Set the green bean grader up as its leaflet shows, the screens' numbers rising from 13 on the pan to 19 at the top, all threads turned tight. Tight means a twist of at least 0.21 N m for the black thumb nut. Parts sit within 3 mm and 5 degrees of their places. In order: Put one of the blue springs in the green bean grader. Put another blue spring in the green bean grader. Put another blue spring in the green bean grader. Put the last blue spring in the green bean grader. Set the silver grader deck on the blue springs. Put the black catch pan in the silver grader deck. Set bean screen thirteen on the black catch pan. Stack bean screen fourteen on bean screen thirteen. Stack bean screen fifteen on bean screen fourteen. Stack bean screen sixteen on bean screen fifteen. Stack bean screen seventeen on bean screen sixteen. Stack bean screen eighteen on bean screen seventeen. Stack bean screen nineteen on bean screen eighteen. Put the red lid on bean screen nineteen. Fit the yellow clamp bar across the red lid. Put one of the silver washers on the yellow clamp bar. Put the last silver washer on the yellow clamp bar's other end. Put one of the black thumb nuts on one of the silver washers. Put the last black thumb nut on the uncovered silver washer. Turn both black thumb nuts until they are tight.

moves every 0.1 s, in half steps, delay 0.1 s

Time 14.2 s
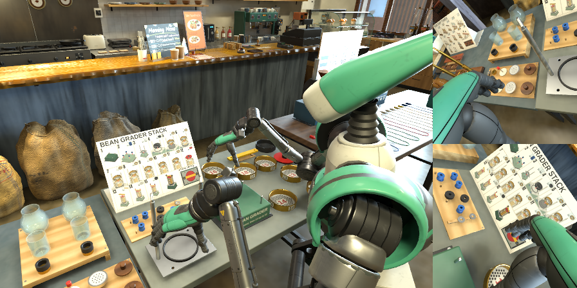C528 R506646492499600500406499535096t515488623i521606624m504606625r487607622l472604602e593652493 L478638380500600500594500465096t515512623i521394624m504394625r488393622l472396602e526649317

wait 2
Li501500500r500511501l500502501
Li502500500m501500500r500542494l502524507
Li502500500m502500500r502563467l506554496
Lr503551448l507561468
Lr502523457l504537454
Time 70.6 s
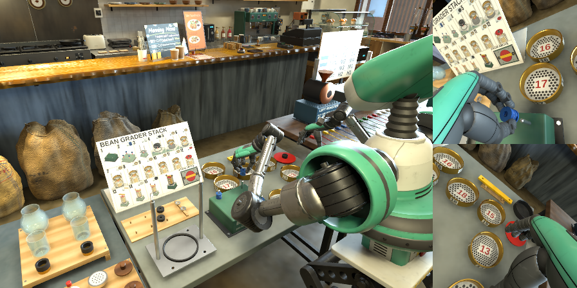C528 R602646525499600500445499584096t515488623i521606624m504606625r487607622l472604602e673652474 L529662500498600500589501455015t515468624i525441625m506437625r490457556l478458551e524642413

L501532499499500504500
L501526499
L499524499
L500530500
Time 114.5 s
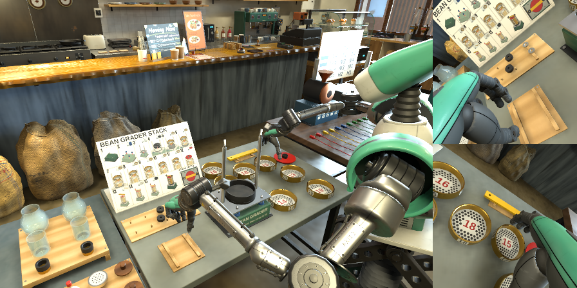C528 R563661537502600498459503591096t515472614i521621614m504622615r487622612l472616593e652605549 L475663424500600500554500416037t515479625i524427626m506427625r490460566l479461559e545630345

R587568532500496500500
R587566532500496500500
R582564530500496500500
R575558526500494500500
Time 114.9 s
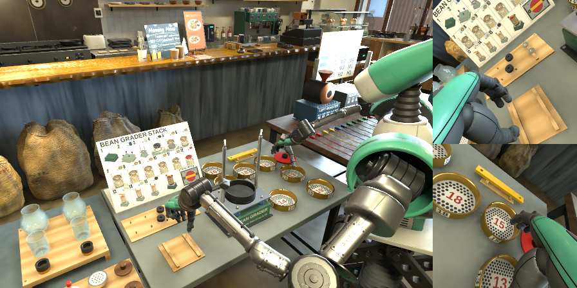C528 R582675544501600498456503590096t515472614i521621614m504622615r487622612l472616593e672604547 L475663424500600500554500416037t515479625i524427626m506427625r490460566l479461559e545630345

R557544522
R537530514
R518516507
R509506503
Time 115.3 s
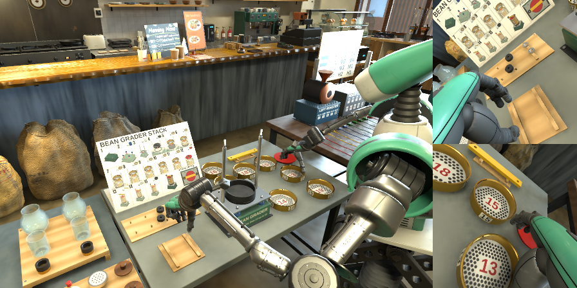C528 R594685548501600498454503589096t515472614i521621614m504622615r487622612l472616593e682603544 L475663424500600500554500416037t515479625i524427626m506427625r490460566l479461559e545630345

R504500501500500500500
hold
R500500500
hold
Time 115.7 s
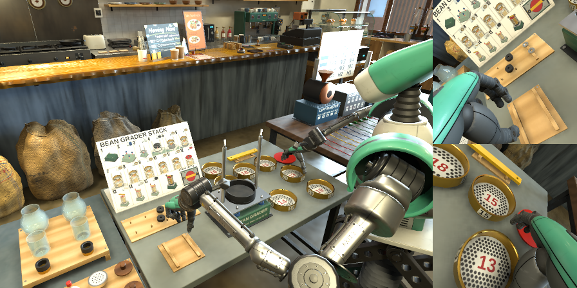C528 R595686549501600498454503589096t515472614i521621614m504622615r487622612l472616593e683602544 L475663424500600500554499416037t515479625i524427626m506427625r490460566l479461559e545630345

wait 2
R499520496
R497540492497498500500
R498550490
R499542496
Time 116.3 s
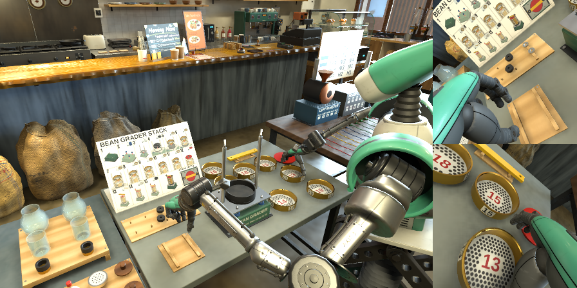C528 R595690548502600497453504588096t515472614i521621614m504622615r487622612l472616593e681604545 L475663424500600500554500416037t515479625i524427626m506427625r490460566l479461559e545630345

R500526497
hold
R501500499
Rt500503502i500498502m500497502r500497502l500497503
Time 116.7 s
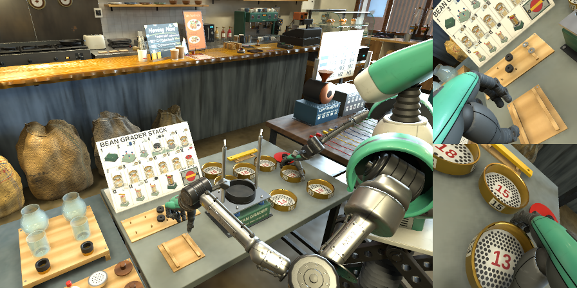C528 R594696547502600496453504588096t515472614i521621614m504622615r487622612l472616593e679606545 L475663424500600499554499416037t515479625i524427626m506427625r490460566l479461559e545630345

Rt500508505i500493506m500492506r500492506l500495504
Rt500511506i500491506m500491506r500491506l500498502
Rt500506502i500497501m500499500r500495504l500498501
Rt501512503i499494501m500500498
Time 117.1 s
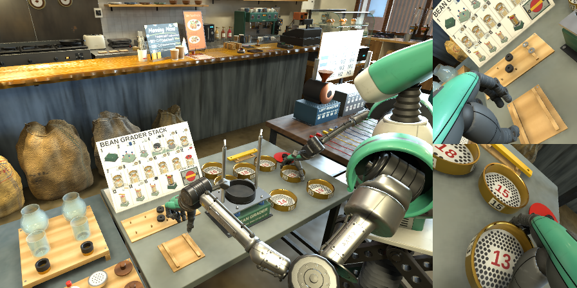C528 R594696547501600496453504588096t515477618i522618618m504616620r487616617l472612597e679606545 L475663424500600500554499416037t515479625i524427626m506427625r490460566l479461559e545630345

Rt501521506i499489503m500497499
Rt501521506i499488504
Rt500519505i499486505m500494502r500498501l500499501
Rt500519505
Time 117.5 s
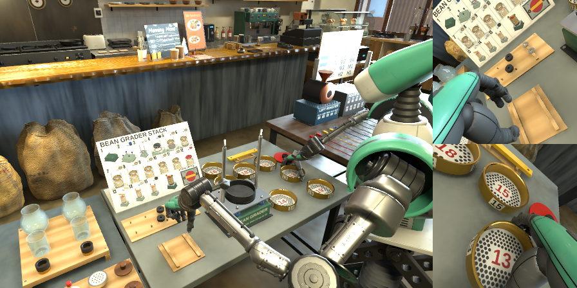C528 R594696547502600496453504588096t515484620i521615617m504615618r487614618l472611597e679606545 L475663424500600500554499416037t515479625i524427626m506427625r490460566l479461559e545630345

Rm500494502
Ri500486505l500499501
R500496500
R500480500
R494460500
R480436495500502500500
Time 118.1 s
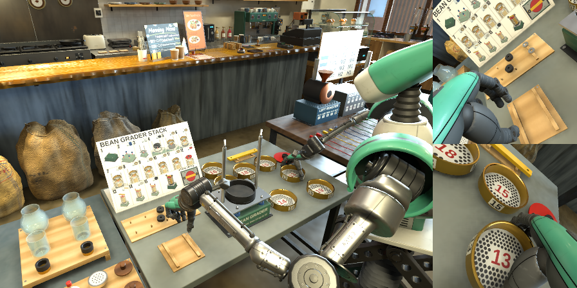C528 R594694547502600496453504588096t515484620i522615618m504615619r487613619l472609599e680606545 L475663424500600499554499416037t515479625i524427626m506427625r490460566l479461559e545630345

R463418489
R446414484
R432416478500502500500e446496515
R423420475t500517504i498486505
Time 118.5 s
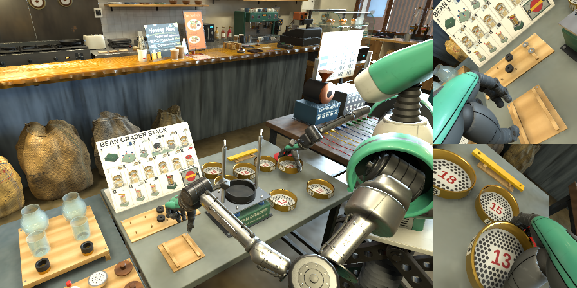C528 R588679545501600496454504589096t515484620i522615618m504615619r487613619l472609599e678604546 L475663424500600500554500416037t515479625i524427626m506427625r490460566l479461559e545630345

R419424474501502499500
R419430471
R418430470500502500500
R416434468
